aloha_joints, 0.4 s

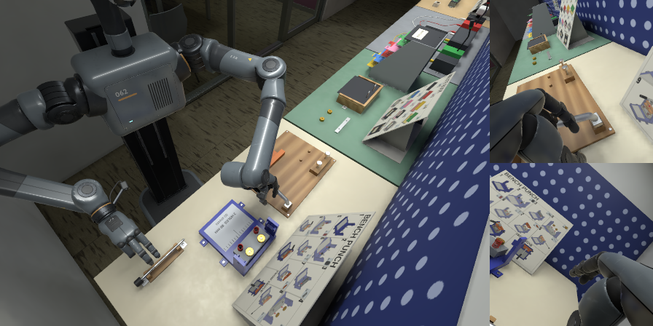R joints -18 88 -23 136 -27 -36 103, 479 -244 140, 49 8 -87, 86 13 50, 96, tips 17 -13 122, 29 106 123, 6 107 125, -13 40 67. L joints 85 47 -90 85 -112 100 -16, 574 170 107, 30 1 -95, 19 -98 5, 15, tips 17 -24 123, 25 -68 125, 6 -44 75, -13 -40 67. Torso joints 673. Base. Camera 821 -183 874, -44 40 -80, 64 77 4
[1.476, 0.812, -1.566, 1.491, -1.949, 1.743, -0.287, 0.16, 0.017, -0.024, 0.123, 0.025, -0.068, 0.125, 0.006, -0.044, 0.075, -0.013, -0.040, 0.067, -0.314, 1.535, -0.405, 2.374, -0.480, -0.627, 1.790, 1.00, 0.017, -0.013, 0.122, 0.029, 0.106, 0.123, 0.006, 0.107, 0.125, -0.013, 0.040, 0.067, 0.673, 0.000, 0.000, 0.000]

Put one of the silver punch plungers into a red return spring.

[1.476, 1.129, -1.625, 1.721, -2.006, 1.625, -0.581, 0.16, 0.017, -0.024, 0.123, 0.025, -0.067, 0.125, 0.006, -0.044, 0.074, -0.013, -0.040, 0.067, -0.314, 1.536, -0.404, 2.374, -0.479, -0.627, 1.790, 1.00, 0.017, -0.013, 0.122, 0.029, 0.106, 0.124, 0.006, 0.107, 0.125, -0.013, 0.040, 0.067, 0.673, 0.000, 0.000, 0.000]
